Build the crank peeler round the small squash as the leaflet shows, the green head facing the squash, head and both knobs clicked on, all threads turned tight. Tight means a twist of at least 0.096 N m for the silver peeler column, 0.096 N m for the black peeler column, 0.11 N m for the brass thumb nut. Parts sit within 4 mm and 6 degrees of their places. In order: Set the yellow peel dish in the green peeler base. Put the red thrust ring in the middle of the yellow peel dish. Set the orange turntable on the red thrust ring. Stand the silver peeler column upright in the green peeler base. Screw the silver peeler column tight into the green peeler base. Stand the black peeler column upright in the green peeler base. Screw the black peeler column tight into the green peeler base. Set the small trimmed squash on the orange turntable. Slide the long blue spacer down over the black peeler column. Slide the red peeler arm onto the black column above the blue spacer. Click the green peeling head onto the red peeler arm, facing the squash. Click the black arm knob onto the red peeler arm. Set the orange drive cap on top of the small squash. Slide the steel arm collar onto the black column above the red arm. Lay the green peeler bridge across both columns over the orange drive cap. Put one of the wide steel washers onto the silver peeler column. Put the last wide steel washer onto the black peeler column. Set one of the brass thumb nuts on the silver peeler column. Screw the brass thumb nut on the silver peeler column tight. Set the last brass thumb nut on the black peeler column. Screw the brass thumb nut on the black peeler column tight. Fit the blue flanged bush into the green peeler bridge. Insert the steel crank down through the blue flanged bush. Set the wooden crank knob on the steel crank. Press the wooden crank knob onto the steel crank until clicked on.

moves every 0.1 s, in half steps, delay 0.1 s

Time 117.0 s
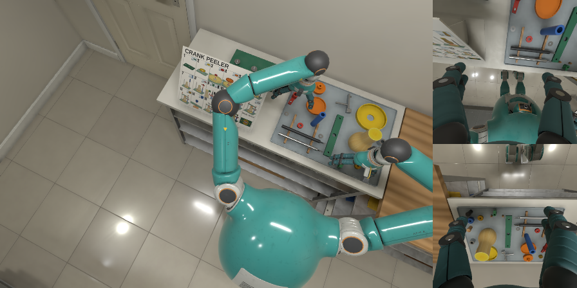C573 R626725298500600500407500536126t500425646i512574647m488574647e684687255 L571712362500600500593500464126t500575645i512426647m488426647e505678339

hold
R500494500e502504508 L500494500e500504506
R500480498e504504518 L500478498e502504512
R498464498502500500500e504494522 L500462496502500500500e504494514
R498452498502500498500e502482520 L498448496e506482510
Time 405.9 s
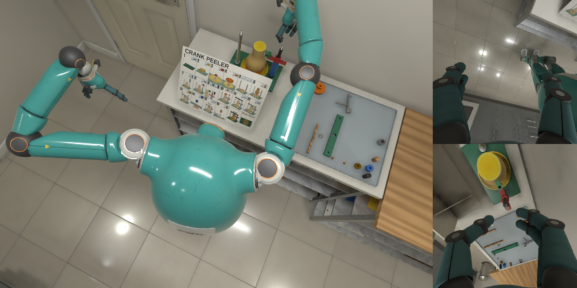C573 R569707434504600502572496569037t500473645i512527647m488527646e569671361 L385716365500600500599500485126t500575645i512426647m488426647e349678304

R518510478500506500500
R530516462500510500500
R540522448500514502500
R552528434500520502500
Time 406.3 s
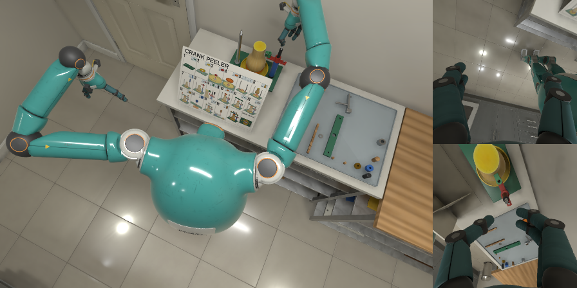C573 R573709430504600502575495566037t500473645i512527647m488527646e579671357 L385716365500600500599500485126t500575645i512426647m488426647e349678304

R560532424498522502500
R564534418498524502500
R564534418498524500500
R564534418498524500500
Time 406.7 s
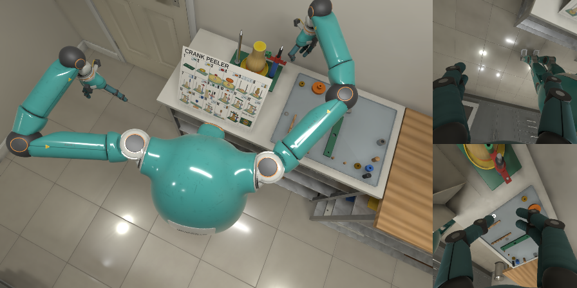C573 R585716414504600502585496552037t500473645i512527647m488527646e599673342 L386716365500600500599500485126t500575645i512426647m488426647e349678304

R562534418500524502500
R564536418500524502500
R564534418498524502500
R564534418498524502500
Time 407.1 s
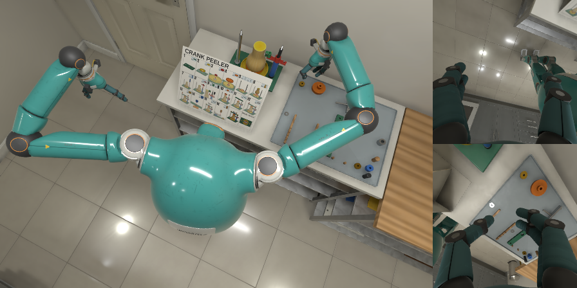C573 R599723396503600501593496536037t500473645i512527647m488527646e613676323 L386716365500600500599500485126t500575645i512426647m488426647e349678304

R564534420498524502500
R564534420500524500500
R564534418500524500500
R564534420500522502500
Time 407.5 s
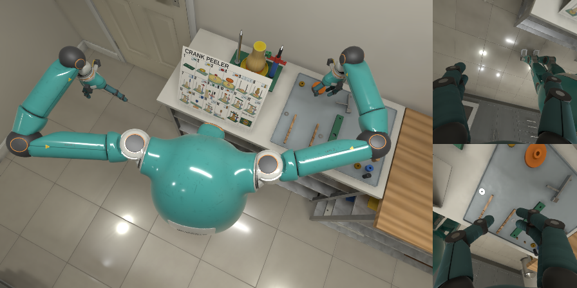C573 R614731378503600500598497518037t500473645i512527647m488527646e619678303 L386716365500600500599500485126t500575645i512426647m488426647e349678304

R564534420498524502500
R564534418498524500500
R564534418500524500500
R564534420500524500500
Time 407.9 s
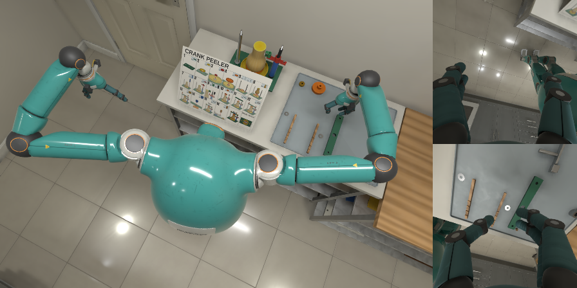C573 R628738360502600499600498500037t500473645i512527647m488527646e620679286 L386716365500600500599500485126t500575645i512426647m488426647e349678304

R564534420500524500500e490504438
R566536420500524502500
R564534420500524502500
R564534418500524500500
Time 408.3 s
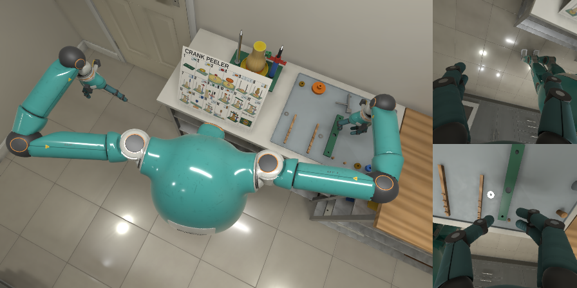C573 R642746342501600499598499482037t500473645i512527647m488527646e618679272 L386716365500600500599500485126t500575645i512426647m488426647e349678304

R564534420500524500500
R564534420500524500500
R564534420500524500500e492504476
R564534422500522500500e494508480
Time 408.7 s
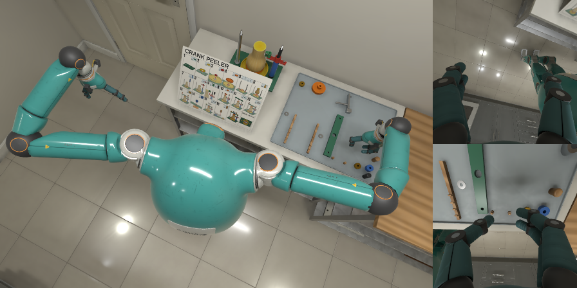C573 R656753324500600499593500464037t500473645i512527647m488527646e615678264 L386716365500600500599500485126t500575645i512426647m488426647e349678304

R558532428502522500500
R552526436500520500500
R542522446500516498500
R528514464500510498500
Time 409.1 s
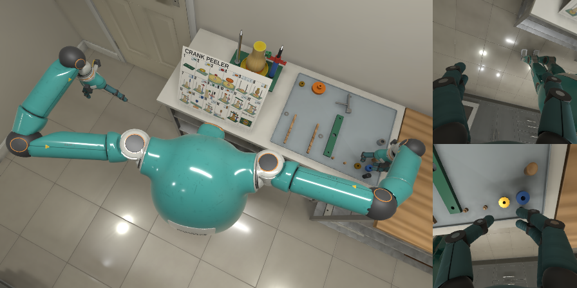C573 R669760308499600500586501449037t500473645i512527647m488527646e615680261 L386716365500600500599500485126t500575645i512426647m488426647e349678304

R518508478500506500500
R510506488
R506504492500502500500
R506504494
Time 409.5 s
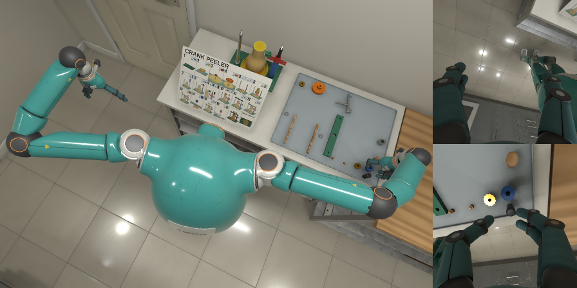C573 R673762302499600500584501445037t500473645i512527647m488527646e615680262 L386716365500600500599500485126t500575645i512426647m488426647e349678304

R506504492500502500500
R506504494500502500500
R506502494500502500500
R504502496500502500500
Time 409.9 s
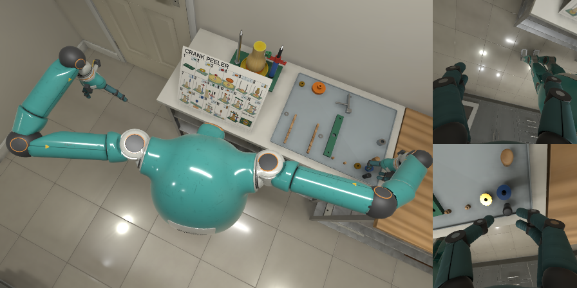C573 R674763300499600500583501444037t500473645i512527647m488527646e615680262 L386716365500600500599500485126t500575645i512426647m488426647e349678304

hold
hold
hold
hold
R498518496500500498500
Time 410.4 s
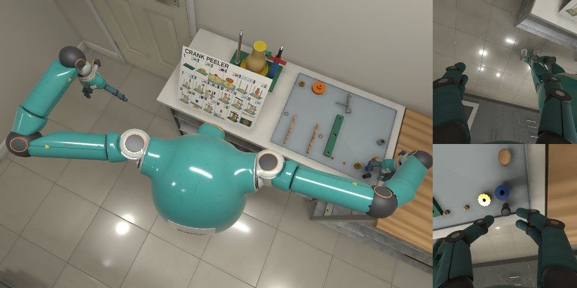C573 R675763300499600500582501443037t500473645i512527647m488527646e615680262 L386716365500600500599500485126t500575645i512426647m488426647e349678304

R496538492
R496546494
R498546498
R500538500
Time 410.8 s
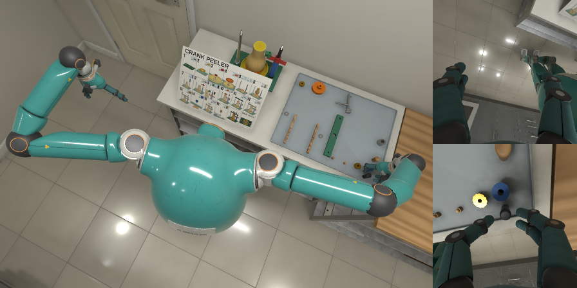C573 R674772298500600500582500443037t500473645i512527647m488527646e616681264 L386716365500600500599500485126t500575645i512426647m488426647e349678304

R502526500
R500514500
R500504500
hold
